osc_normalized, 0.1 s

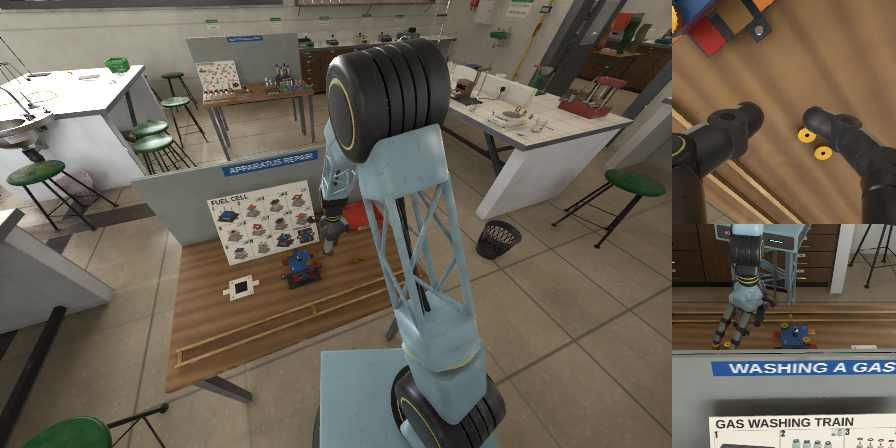R 590 194 901, 0 1 -100, 94 -35 0, 30, tips 0 -28 176, 30 125 157, 0 25 178, -30 124 157. Camera 20 201 1643, 69 -2 -73, -3 -100 0

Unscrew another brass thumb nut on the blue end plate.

[-0.010, 0.127, 0.062, 0.001, 0.007, -0.158, 0.60, 0.000, 0.000, 0.000, 0.000, 0.000, 0.000, 0.000, 0.000, 0.000, 0.000, 0.000, 0.000]
